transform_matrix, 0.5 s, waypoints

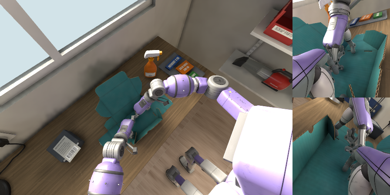R 546 52 811, 1 -1 -100, 9 100 0, 41, tips 15 8 117, 15 85 118, 6 43 74, -10 40 66. L 506 146 827, -5 -24 -97, -71 69 -14, 30, tips 15 -16 107, 16 -78 107, 6 -44 74, -10 -40 66. Base. Camera 359 191 1577, 30 -27 -92, -64 -77 1
right matrix: -0.996 0.086 0.006 0.546 0.086 0.996 -0.005 0.052 -0.006 -0.005 -1.000 0.811; gripper: 0.041; thumb: 0.015 0.008 0.117; index: 0.015 0.085 0.118; middle: 0.006 0.043 0.074; ring: -0.010 0.040 0.066
left matrix: -0.698 -0.715 -0.048 0.506 -0.686 0.686 -0.242 0.146 0.206 -0.135 -0.969 0.827; gripper: 0.030; thumb: 0.015 -0.016 0.107; index: 0.016 -0.078 0.107; middle: 0.006 -0.044 0.074; ring: -0.010 -0.040 0.066
base: 0.000 0.000 0.000

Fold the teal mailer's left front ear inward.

right matrix: -0.996 0.084 -0.003 0.545 0.084 0.996 -0.010 0.051 0.002 -0.010 -1.000 0.796; thumb: 0.016 0.010 0.118; index: 0.015 0.087 0.120
left matrix: -0.698 -0.714 -0.049 0.516 -0.685 0.686 -0.244 0.168 0.208 -0.137 -0.968 0.875; gripper: 0.031; thumb: 0.016 -0.015 0.107; middle: 0.006 -0.043 0.074; ring: -0.010 -0.040 0.065
